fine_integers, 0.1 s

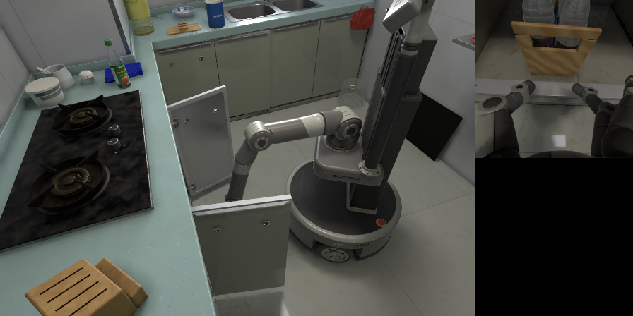R 702 372 182, 66 40 -64, 53 -85 2, 71, tips 0 -48 176, 30 125 157, 0 46 178, -30 125 157. Base. Camera 184 1097 1480, 24 -69 -68, -96 -26 -8
70247,37221,18153,-25535,-7480,-12048,7089,0,-4832,17608,3034,12474,15669,0,4586,17838,-3034,12459,15714,0,0,0

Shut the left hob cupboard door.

67710,35691,22240,-25529,-7476,-12019,6957,0,-4791,17570,3034,12406,15714,0,4554,17855,-3034,12380,15746,-19,0,-4
